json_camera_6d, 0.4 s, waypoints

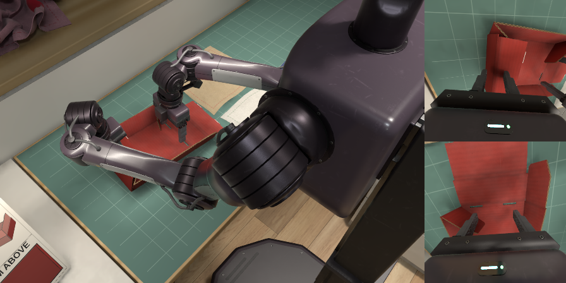R -118 -37 1209, -3 61 79, 65 61 -45, 80. L -266 39 1108, 12 47 88, 73 -64 24, 37. Base. Camera 979, 3 -61 -79
{"right": {"position": [-0.118, -0.037, 1.209], "rotation": [0.756, -0.504, 0.418, 0.654, 0.610, -0.447], "gripper": 0.080}, "left": {"position": [-0.266, 0.039, 1.108], "rotation": [-0.672, -0.610, 0.420, 0.731, -0.640, 0.239], "gripper": 0.037}, "base": [0.000, 0.000, 0.000]}

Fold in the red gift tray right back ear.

{"right": {"position": [-0.085, -0.059, 1.228], "rotation": [0.756, -0.504, 0.417, 0.654, 0.609, -0.450], "gripper": 0.080}, "left": {"position": [-0.264, 0.049, 1.114], "rotation": [-0.666, -0.605, 0.436, 0.736, -0.628, 0.253], "gripper": 0.036}, "base": [0.000, 0.000, 0.000]}
